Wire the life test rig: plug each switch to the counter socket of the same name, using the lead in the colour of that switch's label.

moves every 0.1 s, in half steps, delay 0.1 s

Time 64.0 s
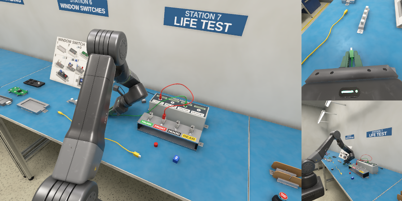C536 R446661441424564505507500600011e470548384

hold
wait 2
R511478498508502493500
R520458497513504483500
R530454496516506476500
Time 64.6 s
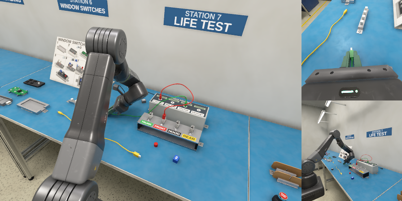C536 R447658441426567508508496600011e469546382

R537464496518510472500
R545472496519512470500
R546476495516512469500
R546480495514514468500
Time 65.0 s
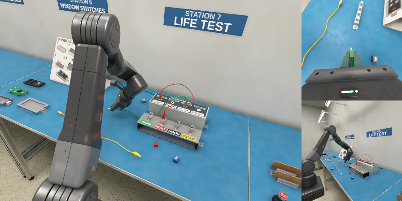C536 R456650440443579523513481597011e467534370

R549484496512516467500
R548484494511516468500
R549484491508516467500
R551484488505518466500
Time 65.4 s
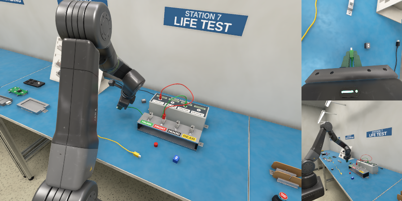C536 R467647439467587536518469593011e463527361

R549482484502520468500
R544480480497520469500
R542480477496518470500
R538482474494518471500
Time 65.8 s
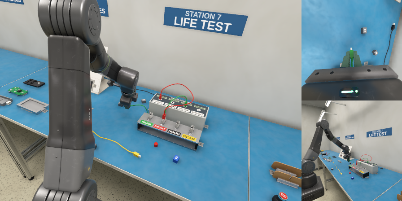C536 R477643436494592539523464590011e459522353

R537482473490518471500
R536480471488518472500
R538478465485520472500
R535478462481518472500
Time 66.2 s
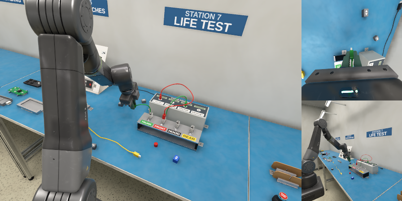C536 R485639430518594530527466590011e456520349

R532478464477516474500
R533478466475516475500
R533480466474516476500
R535482469473514479500
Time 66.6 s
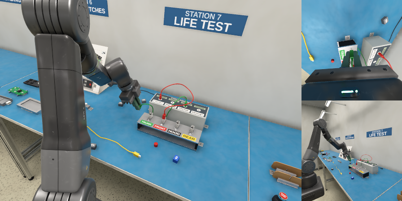C536 R493634423539591510533476591011e454520349

R538482477471512480500
R540488489469510479500
R540498504470510481500
R533514512473508483500
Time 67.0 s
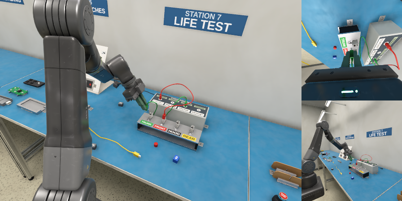C536 R501631419553584486538491592011e455524356

R526524512478506487500
R514518508488502491500
hold
hold
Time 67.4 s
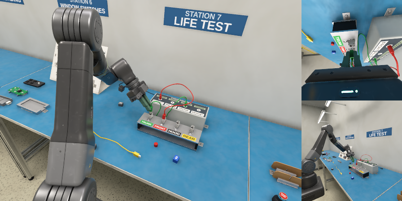C536 R506635422559576473541500591011e456532368

R501498497
hold
R502504496
R502506496
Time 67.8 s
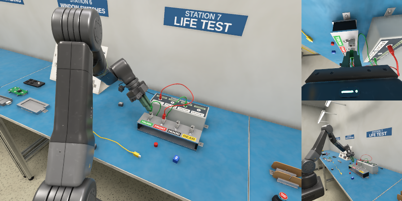C536 R506635422559577474541500591011e456532368

R501508497
R501510497
R501510497
R501508497
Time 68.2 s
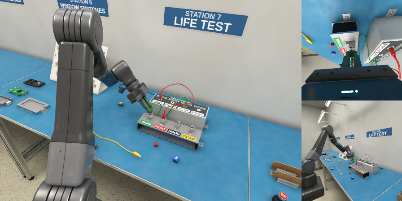C536 R506638421559577474541500591011e456533369

R499508498
R501512497
R501516497
R502520496
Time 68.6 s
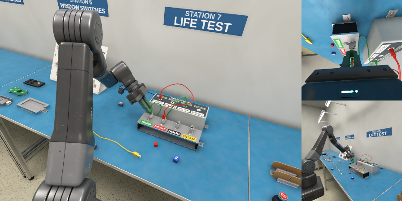C536 R505639422559576474541499591011e456533370

R502516496
R502520496
R502524496
R502522496
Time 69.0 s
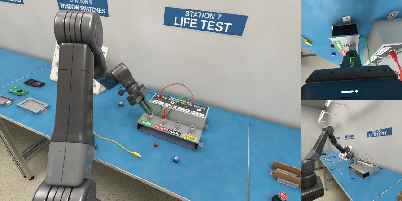C536 R506640422560576474541499591011e456534371

R502500499500500500500
R502500499501500502500
hold
hold
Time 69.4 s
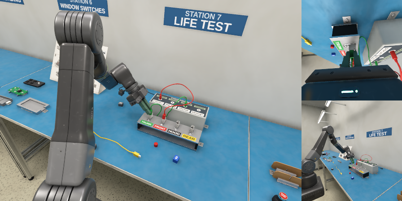C536 R506640422559576474541499591011e456534371

hold
hold
R502498496501500502500
R502496496
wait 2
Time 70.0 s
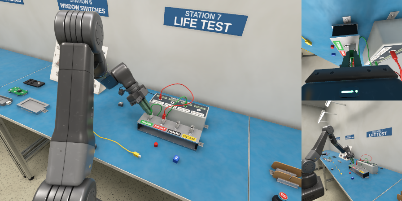C536 R506640422559577474541499591011e456534371

R502496496500500500515
hold
hold
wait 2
R500498500
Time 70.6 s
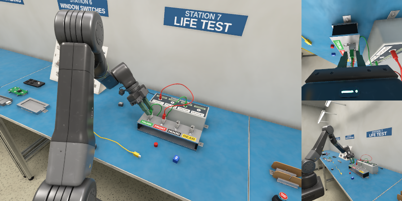C536 R506640421559577474541500591026e456534371

R490482503
R475456508
R471428510500502500500
R476406507
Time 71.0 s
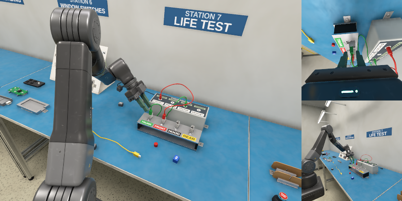C536 R502633423559577474541499591026e455532369

R485396502499504498500
R492392495499504498500
R493404474499504498500
R487424440499504498500
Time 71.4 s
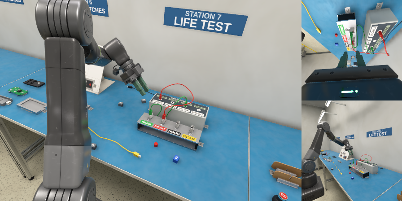C536 R499611423558576472544499590026e453526360

R481456415499504498500
R479488400500504500500
R478516399498504501500
R477534401497504499500
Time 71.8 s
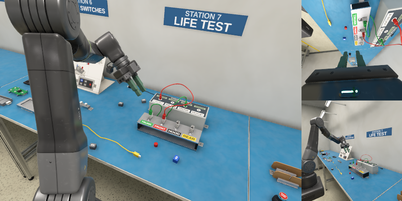C536 R495604404558576471546499589026e452518343

R479554412499506498500
R483570422
R487582436498504501500
R489592451498504501500
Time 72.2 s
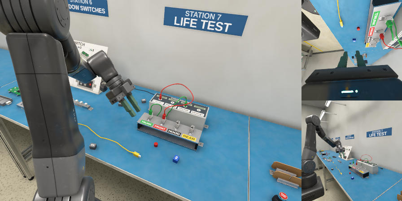C536 R491617386558575468549500587026e450515334

R492600463499504498500
R492602472499504498500
R494598478500504500500
R497586483
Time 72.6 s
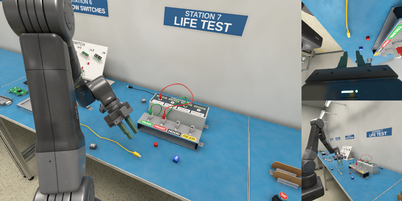C536 R489639378558574465551500586026e448519346

R499560487501502502500
R499526494
hold
hold
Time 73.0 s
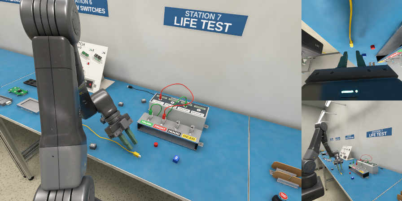C536 R488650376557574465552500585026e447525357

hold
R509520495
R515540491
R515544491
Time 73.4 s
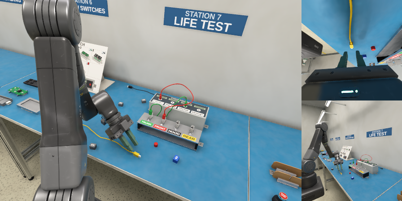C536 R490653376557574465552500585026e447525359

R511538491
R506526494
R502512499
R502504499
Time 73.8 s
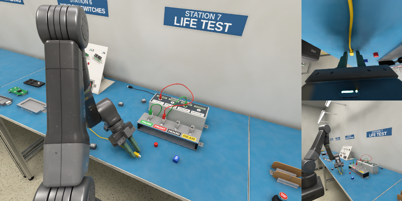C536 R491660375557574465552500585026e448531366

hold
hold
R499498498500500500474
hold
hold
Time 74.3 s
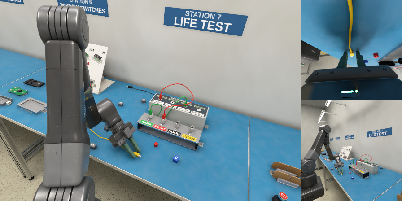C536 R492661375557574465552500585026e448531367

hold
hold
hold
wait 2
R509474492505498509500
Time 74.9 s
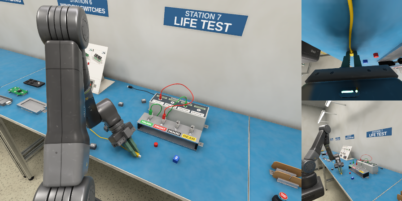C536 R491661375557574465552500585011e448531367

R521450485511498519500
R537448475517498525500
R547458469518498529500
R553468468517496532500
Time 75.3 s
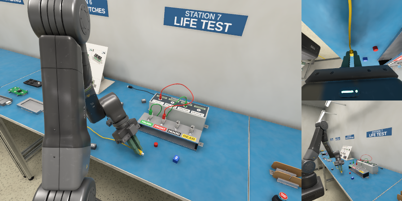C536 R496653372548583472551500586011e454522352

R556474468519496531500
R554478477517498527500
R551478488516498526500
R549480500513496525500
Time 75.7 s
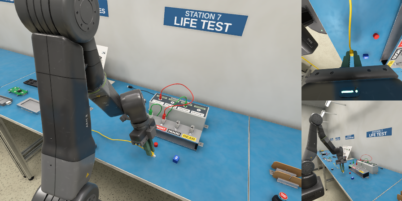C536 R508647366527595485550500587011e463515333

R550480509513496525500
R551480518515498528500
R553478526516498530500
R554476535517496532500
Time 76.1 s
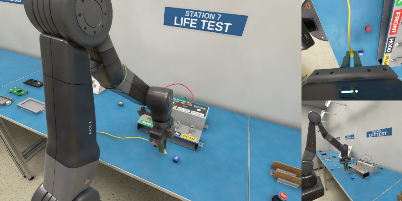C536 R519642367507600497548500588011e470514329

R553476540518496533500
R550478544518496533500
R547480546517496532500
R545480547517496532500
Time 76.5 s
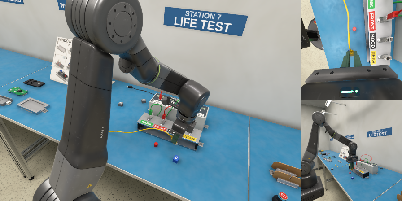C536 R531637376482598510546500589011e483518333

R545480547516496535500
R547482546516498535500
R547482546518498533500
R545484547518498533500
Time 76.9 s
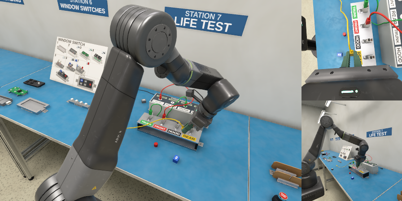C536 R542633387457588520543500590011e499527340

R544490546515498533500
R537510541513498529500
R527526533512498523500
R513520518508500514500
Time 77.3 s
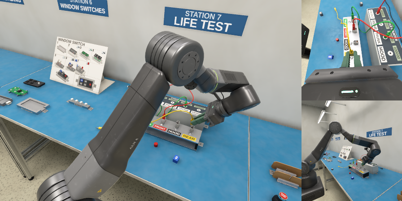C536 R552632397437572529542500591011e516541346

hold
R496496498500500500500
hold
hold
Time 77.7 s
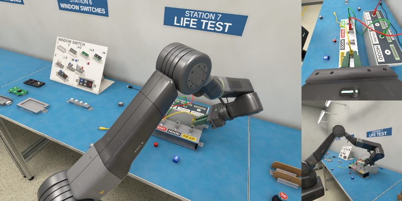C536 R554634399432567531541500591011e521546348

hold
hold
R496498500
hold
hold
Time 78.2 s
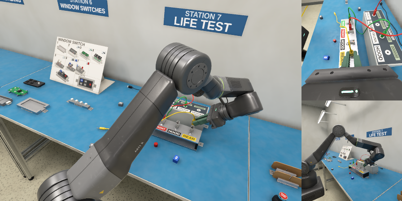C536 R554635400432567531541500591011e521546348

R496500498
hold
R497498499
hold
R497500499
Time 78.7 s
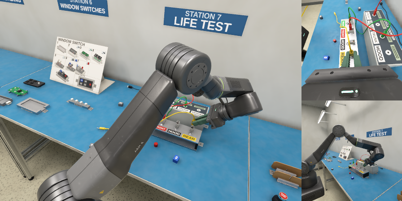C536 R554635399432567531541500591011e521546348

R497504499
R497508499
R497508499
R499508498
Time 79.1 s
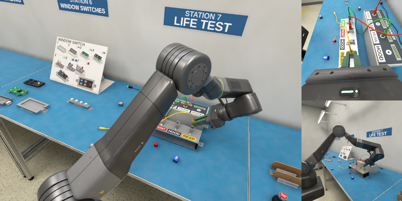C536 R554636400432567531541500591011e521547348

R499508498
R497508499
R497508499
R497510499
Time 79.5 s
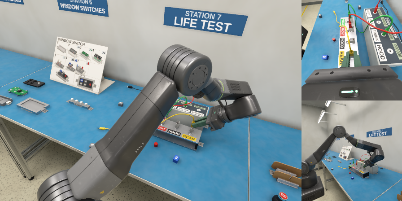C536 R554638399432567531541500591011e522548349

R497512499
R497514499
R497518499
R497522499
